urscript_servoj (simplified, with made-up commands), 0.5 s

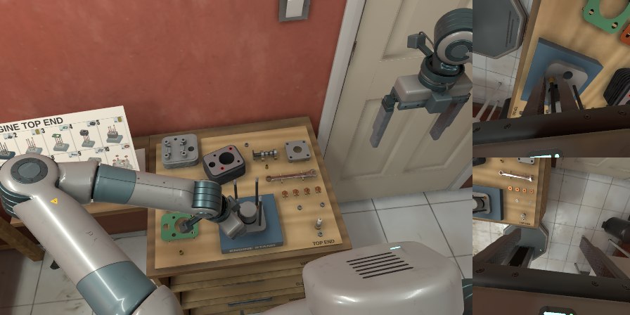R joints 135 50 -102 116 -55 98 -115, 454 -259 384, 0 0 -100, 0 -100 0, 128. L joints 109 43 -121 142 -109 54 42, 432 131 84, 15 -27 -95, 87 50 0, 24. Torso joints 634. Base. Camera -5 151 1017, 59 -4 -81, -12 -99 -4
right: servoj([2.3563, 0.8733, -1.7834, 2.0178, -0.9524, 1.7172, -2.0042])
right: rq_move(0)
left: servoj([1.9010, 0.7581, -2.1186, 2.4762, -1.8981, 0.9423, 0.7354])
left: rq_move(207)
set_torso([0.634])
set_base([0.000, 0.000, 0.0000])

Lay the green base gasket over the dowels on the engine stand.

right: servoj([2.3564, 0.8736, -1.7834, 2.0187, -0.9525, 1.7169, -2.0038])
left: servoj([2.1246, 0.7869, -2.0307, 2.4670, -1.5460, 0.9770, 0.5916])
set_base([0.000, 0.000, 0.0001])
